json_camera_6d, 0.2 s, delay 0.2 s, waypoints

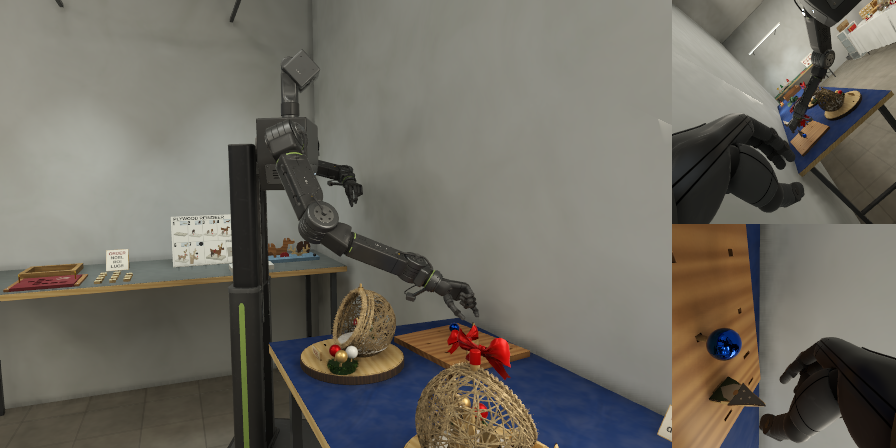R 361 246 1272, 38 68 -63, 88 -6 47, 24, tips 13 14 104, 13 64 105, 5 37 63, -8 33 55, -18 33 50. L 70 -89 1969, 11 94 -32, -22 33 92, 22, tips 12 -22 104, 20 -56 106, 5 -57 105, -8 -34 56, -18 -33 50. Base. Camera 473, -2 -99 -10
{"right": {"position": [0.361, 0.246, 1.272], "rotation": [-0.279, 0.734, 0.619, 0.883, -0.058, 0.467], "gripper": 0.024, "thumb": [0.013, 0.014, 0.104], "index": [0.013, 0.064, 0.105], "middle": [0.005, 0.037, 0.063], "ring": [-0.008, 0.033, 0.055], "little": [-0.018, 0.033, 0.050]}, "left": {"position": [0.070, -0.089, 1.969], "rotation": [-0.969, 0.036, -0.245, -0.219, 0.334, 0.917], "gripper": 0.022, "thumb": [0.012, -0.022, 0.104], "index": [0.020, -0.056, 0.106], "middle": [0.005, -0.057, 0.105], "ring": [-0.008, -0.034, 0.056], "little": [-0.018, -0.033, 0.050]}, "base": [0.000, 0.000, 0.000]}

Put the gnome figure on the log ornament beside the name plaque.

{"right": {"position": [0.360, 0.250, 1.271], "rotation": [-0.278, 0.727, 0.628, 0.882, -0.065, 0.466], "gripper": 0.024, "thumb": [0.013, 0.014, 0.104], "index": [0.013, 0.064, 0.105], "middle": [0.006, 0.037, 0.062], "ring": [-0.008, 0.034, 0.055], "little": [-0.018, 0.034, 0.050]}, "left": {"position": [0.070, -0.086, 1.969], "rotation": [-0.969, 0.036, -0.245, -0.219, 0.334, 0.917], "gripper": 0.021, "thumb": [0.012, -0.022, 0.104], "index": [0.020, -0.057, 0.106], "middle": [0.005, -0.056, 0.105], "ring": [-0.008, -0.034, 0.055], "little": [-0.018, -0.033, 0.050]}, "base": [-0.001, 0.000, 0.000]}
